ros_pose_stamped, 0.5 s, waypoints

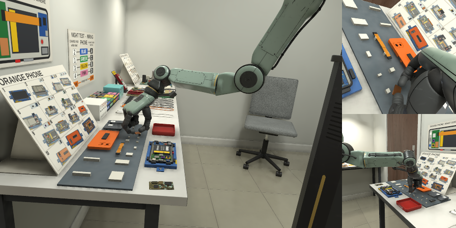R 463 406 25, 0 0 -100, -4 100 0, 7, tips 22 37 129, 24 73 131, 8 53 76, -13 50 68. Base. Camera -387 771 376, 82 -50 -27, -50 -86 8
pose: {position: {x: 0.4630, y: 0.4065, z: 0.0245}, orientation: {x: -0.018, y: 1.000, z: 0.001, w: 0.001}}
gripper: {position: 0.0066}
thumb: {thumb_x: 0.0222, thumb_y: 0.0374, thumb_z: 0.1286}
index: {index_x: 0.0242, index_y: 0.0730, index_z: 0.1305}
middle: {middle_x: 0.0081, middle_y: 0.0531, middle_z: 0.0764}
ring: {ring_x: -0.0134, ring_y: 0.0503, ring_z: 0.0680}
base: {forward: 0.0000, left: 0.0000, turn_left: 0.000}

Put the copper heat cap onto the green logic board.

pose: {position: {x: 0.3486, y: 0.3913, z: 0.0328}, orientation: {x: 0.136, y: 0.991, z: -0.001, w: 0.000}}
gripper: {position: 0.0000}
thumb: {thumb_x: 0.0226, thumb_y: 0.0419, thumb_z: 0.1269}
index: {index_x: 0.0246, index_y: 0.0696, index_z: 0.1292}
middle: {middle_x: 0.0081, middle_y: 0.0532, middle_z: 0.0762}
ring: {ring_x: -0.0135, ring_y: 0.0523, ring_z: 0.0672}
